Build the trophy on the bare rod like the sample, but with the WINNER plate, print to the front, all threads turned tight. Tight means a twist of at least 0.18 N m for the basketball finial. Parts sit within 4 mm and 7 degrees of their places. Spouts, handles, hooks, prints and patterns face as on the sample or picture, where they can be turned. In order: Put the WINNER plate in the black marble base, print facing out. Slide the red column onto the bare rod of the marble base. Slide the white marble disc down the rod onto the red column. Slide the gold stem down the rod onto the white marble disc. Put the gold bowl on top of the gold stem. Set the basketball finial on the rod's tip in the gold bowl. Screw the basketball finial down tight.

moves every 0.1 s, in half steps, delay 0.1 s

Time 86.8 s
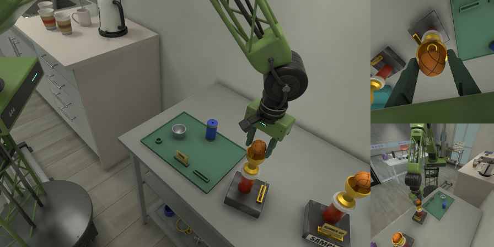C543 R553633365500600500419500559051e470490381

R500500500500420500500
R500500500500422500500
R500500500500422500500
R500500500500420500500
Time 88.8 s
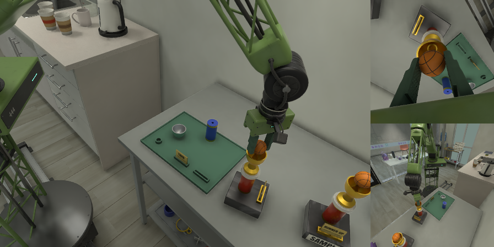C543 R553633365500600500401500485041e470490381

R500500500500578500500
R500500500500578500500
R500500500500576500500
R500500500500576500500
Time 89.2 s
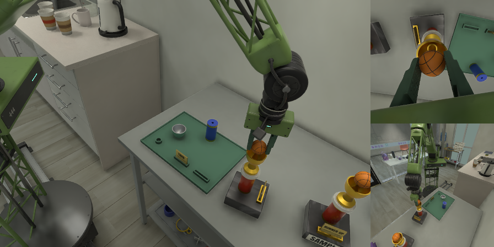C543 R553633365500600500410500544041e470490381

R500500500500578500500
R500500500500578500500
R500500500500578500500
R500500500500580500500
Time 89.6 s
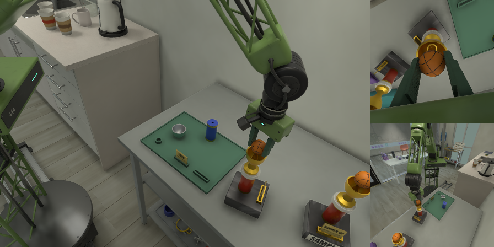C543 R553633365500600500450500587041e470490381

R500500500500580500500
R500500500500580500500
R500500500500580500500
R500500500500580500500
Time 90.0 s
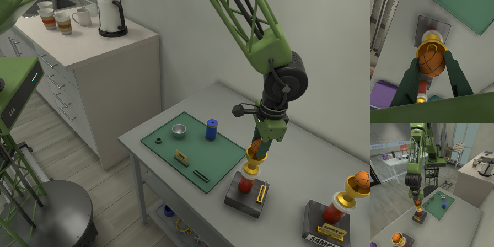C543 R553633365500600500510500599041e470490381

R500500500500582500500
R500500500500582500500
R500500500500580500500
R500500500500580500500
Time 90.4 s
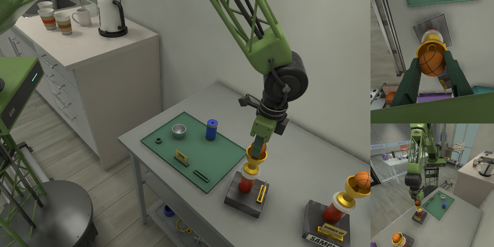C543 R553633365500600500567500575041e470490381

R500500500500580500500
R500500500500580500500
R500500500500582500500
R500500500500582500500
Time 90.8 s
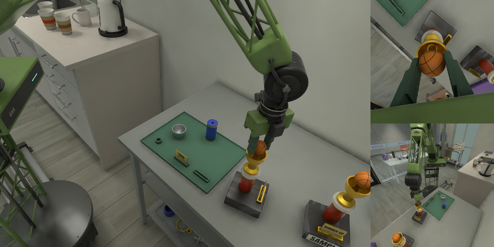C543 R553633365500600500598500522041e470490381

R500500500500580500500
R500500500500580500500
R500500500500580500500
R500500500500580500500
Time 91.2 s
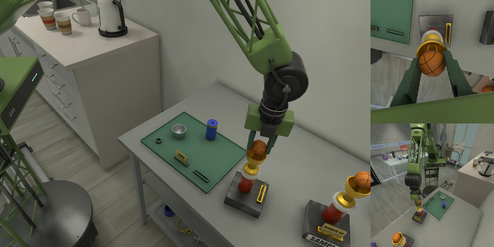C543 R553633365500600500592500461041e470490381

R500500500500582500500
R500500500500582500500
R500500500500580500500
R500500500500580500500
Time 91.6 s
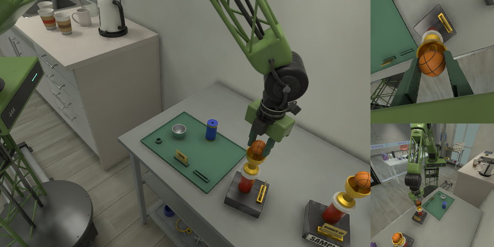C543 R553633365500600500551500414041e470490381

R500500500500580500500
R500500500500562500500
R500500500500530500500
hold
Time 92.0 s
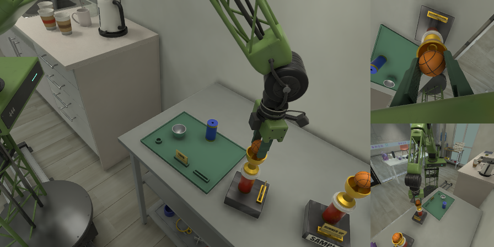C543 R553633365500600500503500400041e470490381

hold
R500500500500496500511
R500500500500488500500
R500500500500462500500
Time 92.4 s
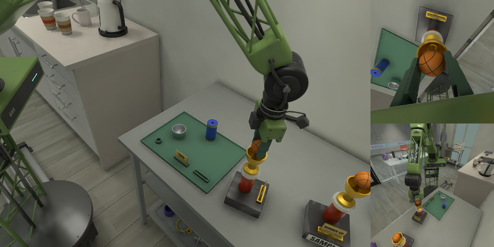C543 R553633365500600500504500400043e470490381

R500500500500434500500
R500500500500424500500
R500500500500422500500
R500500500500420500500
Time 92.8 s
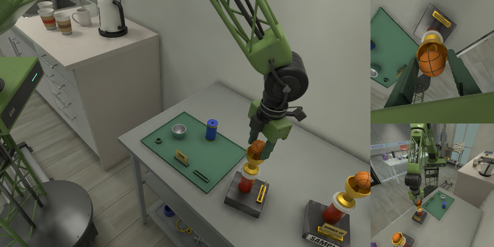C543 R553633365500600500551500414052e470490381

R500500500500420500500
R500500500500422500500
R500500500500422500500
R500500500500422500500
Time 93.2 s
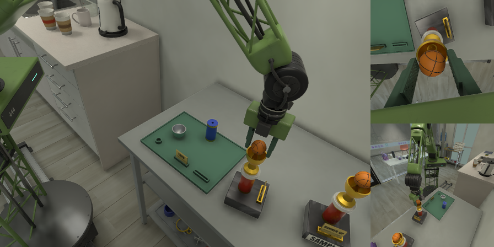C543 R553633365500600500591500459052e470490381

R500500500500422500500
R500500500500420500500
R500498500500420500500
R500498500500422500500
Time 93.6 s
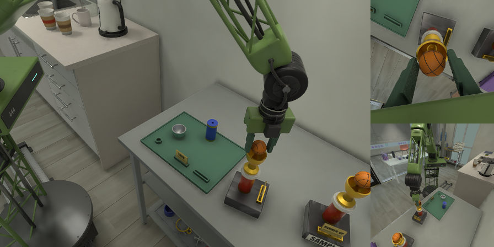C543 R553633365500600500598500519052e470490381

R500500500500422500500
R500502500500422500500
R500500500500422500500
R500500500500422500500
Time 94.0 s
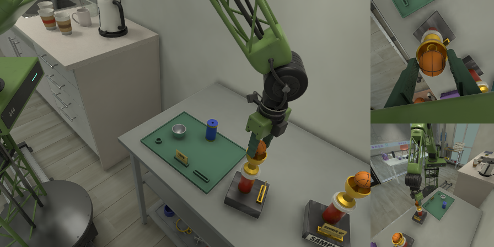C543 R553633365500600500570500571052e470490381

R500500500500420500500
R500500500500420500500
R500500500500422500500
R500500500500432500486
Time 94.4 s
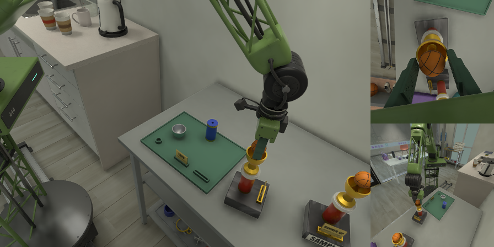C543 R552633365500600500516500599052e470490381

R500500500499458502500
R500500500499494502500
R500500500500538500500
R500500500500570500500
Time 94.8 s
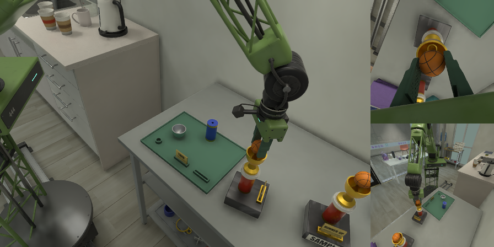C543 R552633365500600500497500600040e470490381

R500500500500580500497
R500500500500580500500
R500500500500580500500
R500500500500580500500
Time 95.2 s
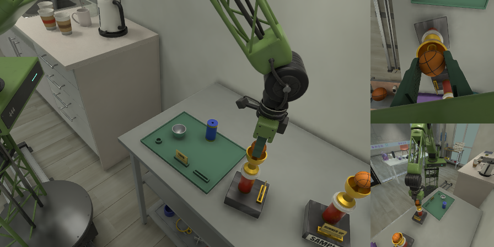C543 R552633365500600500554500584040e470490381

R500500500500578500500
R500500500500578500500
R500500500500580500500
R500500500500580500500
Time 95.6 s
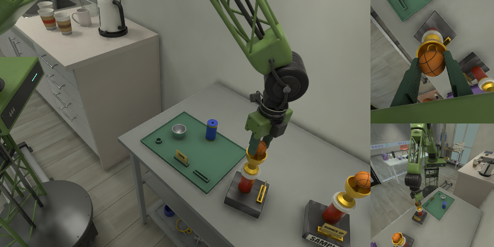C543 R552633365500600500593500538040e470490381

R500500500500580500500
R500500500500580500500
R500500500500580500500
R500500500500580500500
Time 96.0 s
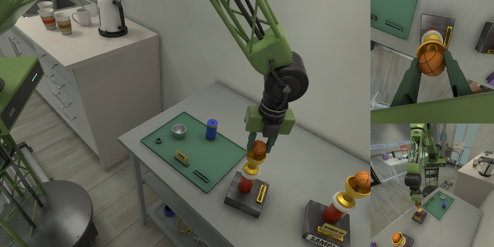C543 R553633365500600500597500477040e470490381

R500500500500580500500
R500500500500580500500
R500500500500580500500
R500500500500574500500
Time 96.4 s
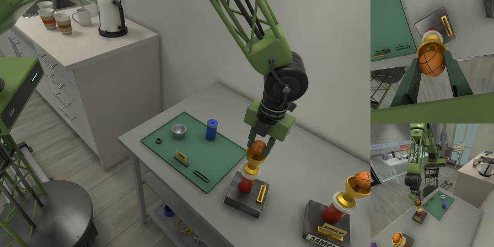C543 R553633365500600500567500425041e470490381

R500500500500546500500
hold
hold
R500500500500502500523
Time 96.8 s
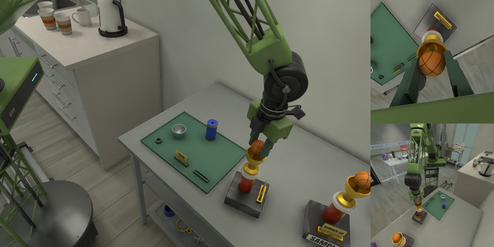C543 R553633365500600500545500411041e470490381

hold
hold
hold
hold
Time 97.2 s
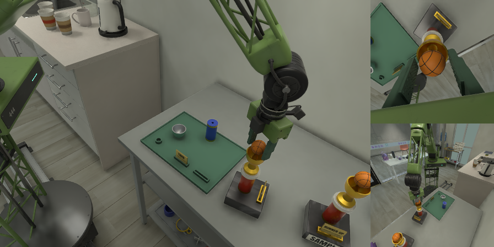C543 R553633365500600500544500410064e470490381

R500488500
R500470500
R497448500
R492432501500500500517
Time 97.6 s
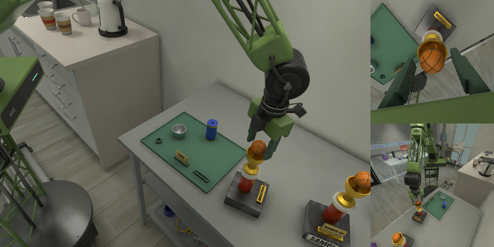C543 R552628365500600500544500410064e467486382

R472428506
R446436511499500502533
R429450515
R424462516500500500518
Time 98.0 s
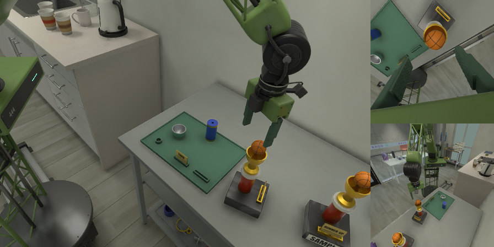C543 R544614367500600500544500410094e456473384

R433472514
R451480510
R472490506
hold
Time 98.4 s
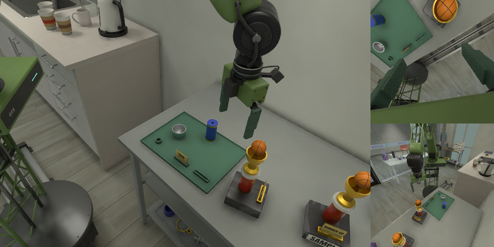C543 R531608369500600500544500410104e448465386

hold
hold
hold
hold
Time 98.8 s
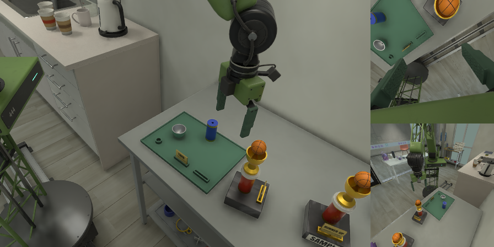C543 R530608369500600500544500410104e448465386

hold
hold
hold
hold
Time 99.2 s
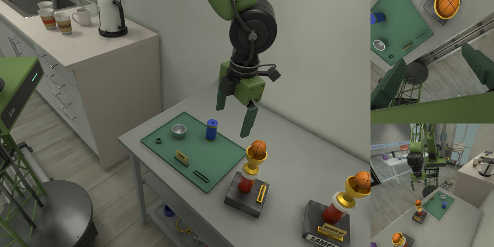C543 R530608369500600500544500410104e448465386

hold
hold
hold
hold
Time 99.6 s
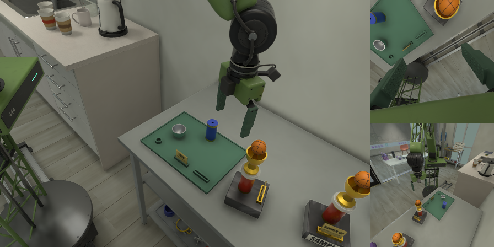C543 R530608369500600500544500410104e448465386

done
